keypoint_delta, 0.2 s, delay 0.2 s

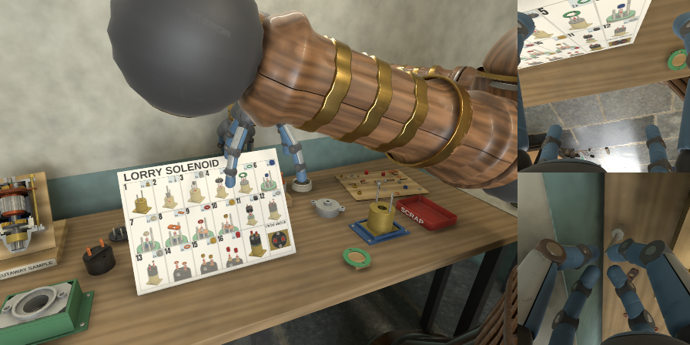R -99 431 1020, -10 96 27, -42 21 -88, 21, tips 0 -21 179, 20 0 179, 0 20 179, -20 0 179. L 0 288 651, 0 100 0, 62 0 79, 195, tips 0 110 179, 110 0 179, 0 -110 179, -110 0 179. Base. Camera 569, -1 43 90, 100 3 0

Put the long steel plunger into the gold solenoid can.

R501520503501500503497502495t500500500i500500501m500501500r500500501 L500500500500500500500500500
